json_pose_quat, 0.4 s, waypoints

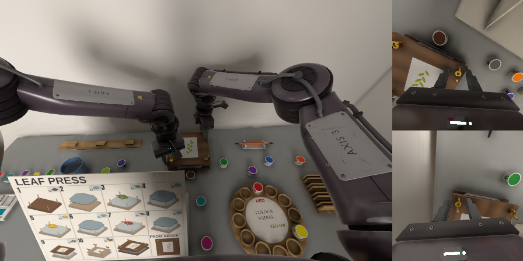R 610 -68 72, -1 0 -100, -96 -27 1, 42. L 467 77 71, 0 0 -100, -36 93 0, 42. Base. Camera 137 -4 600, 67 -4 -74, -6 -100 0
{"right": {"position": [0.610, -0.068, 0.072], "rotation": [0.003, 0.796, -0.606, -0.001], "gripper": 0.042}, "left": {"position": [0.467, 0.077, 0.071], "rotation": [0.002, 0.186, -0.983, -0.002], "gripper": 0.042}, "base": [0.000, 0.000, 0.000]}

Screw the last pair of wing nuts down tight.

{"right": {"position": [0.608, -0.068, 0.073], "rotation": [0.009, 0.984, -0.171, 0.057]}, "left": {"position": [0.466, 0.078, 0.072], "rotation": [0.000, 0.621, -0.783, -0.001]}, "base": [0.000, 0.000, 0.001]}
